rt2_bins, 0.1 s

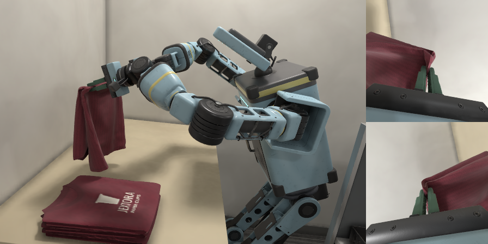R 679 -18 415, 90 -22 -37, -36 9 -93, 6. L 728 175 412, 90 -22 -37, 36 -9 93, 7. Base. Camera 408 1105 617, 0 -95 -31, -100 -2 9

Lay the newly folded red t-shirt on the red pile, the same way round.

0 128 128 128 128 128 128 246 128 128 128 128 128 128 242 137 139 137
